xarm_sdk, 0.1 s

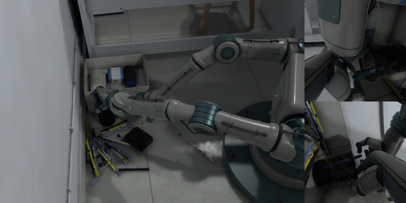R 771 12 89, 69 -30 -66, 69 55 47, 0, tips 15 40 122, 17 56 121, 6 35 81, -9 30 73, -18 32 66. L 829 67 120, 70 22 -68, -33 94 -3, 6, tips 18 -30 104, 18 -66 105, 6 -36 85, -9 -31 77, -18 -32 68. Camera 342 805 1190, 19 -60 -78, -96 -30 0
right.set_servo_cartesian([771.2, 12.2, 89.0, 144.2, 36.0, 105.9])
right.set_gripper_position(0)
right.move_thumb(15.0, 40.1, 122.1)
right.move_index(16.7, 56.4, 121.0)
right.move_middle(6.1, 35.1, 81.4)
right.move_ring(-8.5, 30.3, 72.9)
right.move_little(-18.2, 31.7, 65.9)
left.set_servo_cartesian([829.1, 66.8, 119.6, -177.6, 46.9, -159.0])
left.set_gripper_position(54)
left.move_thumb(18.0, -30.1, 104.3)
left.move_index(18.1, -65.8, 105.1)
left.move_middle(6.3, -36.2, 85.4)
left.move_ring(-8.7, -31.0, 77.4)
left.move_little(-18.1, -31.9, 67.6)

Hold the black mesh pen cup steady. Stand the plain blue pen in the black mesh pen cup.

right.set_servo_cartesian([771.2, 12.2, 89.1, 144.2, 36.0, 105.9])
right.move_thumb(15.9, 45.4, 120.3)
right.move_index(17.5, 53.4, 120.3)
right.move_middle(6.5, 34.5, 82.0)
right.move_ring(-8.7, 30.2, 71.8)
right.move_little(-17.5, 32.0, 66.8)
left.set_servo_cartesian([826.6, 68.1, 124.1, -177.6, 46.9, -159.0])
left.set_gripper_position(52)
left.move_thumb(18.0, -30.8, 104.2)
left.move_index(18.3, -65.9, 105.6)
left.move_middle(6.1, -36.3, 86.6)
left.move_ring(-8.7, -31.1, 77.5)
left.move_little(-18.0, -32.4, 70.4)
